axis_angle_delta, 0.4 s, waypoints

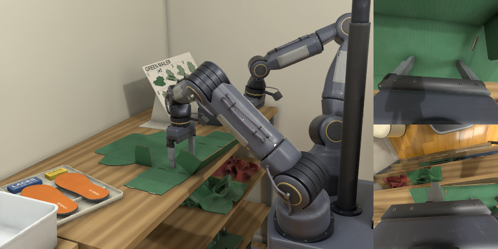R 341 -212 82, 17 -2 -99, 8 100 -1, 0. L 509 -9 15, 0 0 -100, 10 100 0, 109. Base. Camera -160 1219 578, 44 -84 -30, -89 -45 -4

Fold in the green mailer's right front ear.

right position: 0.1 0.4 -3.3; rotation: -0.07 -0.99 -0.08 12.1; gripper: 0.0
left position: 0.0 0.2 -1.2; rotation: 0.60 0.80 0.06 0.4; gripper: 11.0
base: 0.0 0.0 0.0
